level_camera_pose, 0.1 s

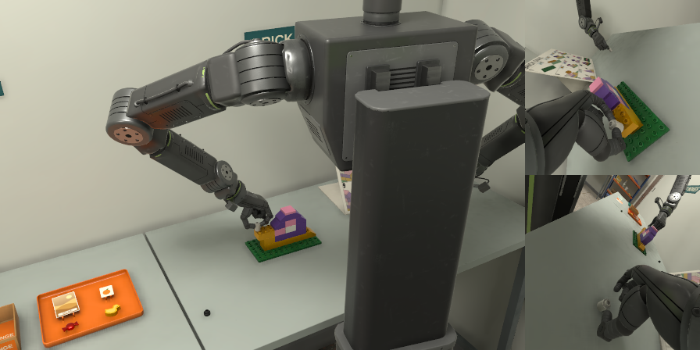R 468 794 1210, 0 100 0, -97 0 -22, 22, tips 13 15 91, 14 63 91, 5 37 62, -8 34 55, -18 33 50. L -37 746 1131, 2 100 3, -92 3 -40, 5, tips 16 -25 90, 16 -49 92, 5 -38 53, -8 -36 47, -18 -35 43. Base. Camera 817, -2 46 89, 100 3 0
R617698552500600500403500478022t500500500i500500500m500500500r500500500l500500500 L491686533502600503408503460005t500500500i500500500m500500500r500500500l500500500 B500500500

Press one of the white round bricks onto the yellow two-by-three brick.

R617702553500600500402500479017t501503500i500495500m500500501 L491686533502600503409503460007t500501500i501498500m500500501
